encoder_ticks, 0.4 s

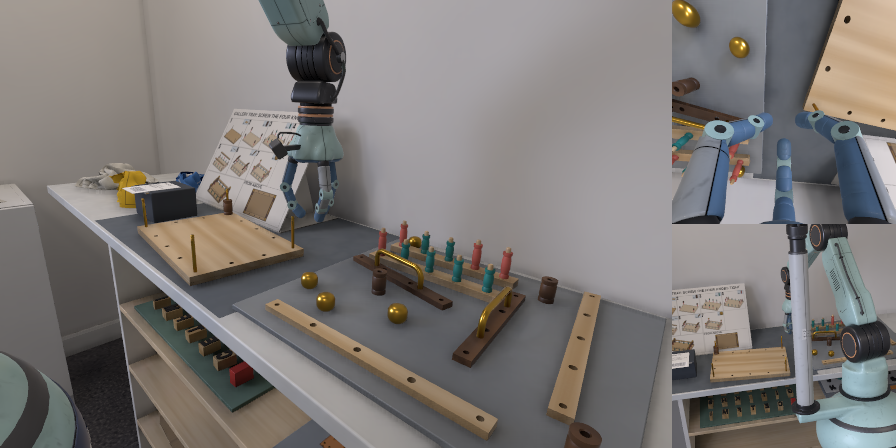R joints -14 27 100 -2 45 -52, 480 125 104, 0 0 -100, 38 93 1, 31, tips 0 -24 147, 21 12 147, -20 12 147. Torso joints 280. Base. Camera 33 -362 284, 69 66 -30, 70 -71 3
1887,2361,3183,2021,2562,1454,31,0,-24,147,21,12,147,-20,12,147,280,0,0,2048

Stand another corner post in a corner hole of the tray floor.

2016,2347,3237,2045,2520,1265,30,0,-23,147,21,11,147,-20,11,147,280,0,0,2048
